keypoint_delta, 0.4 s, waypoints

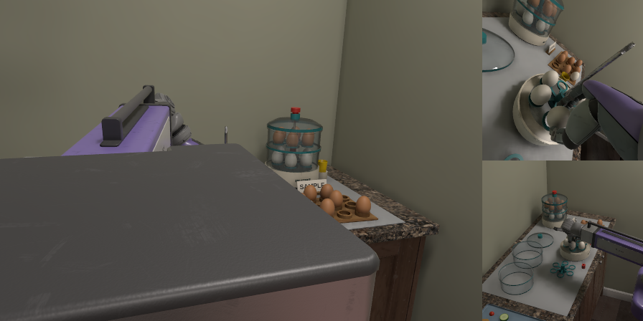R -91 327 915, 0 100 0, 98 0 21, 36, tips 15 19 122, 24 70 123, 6 69 123, -8 29 65, -17 31 56. Base. Camera 440, 1 27 96, 100 -3 0

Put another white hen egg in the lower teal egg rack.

R502506500515501503486501497t500507499i499495499m500497499r500500499l501500502
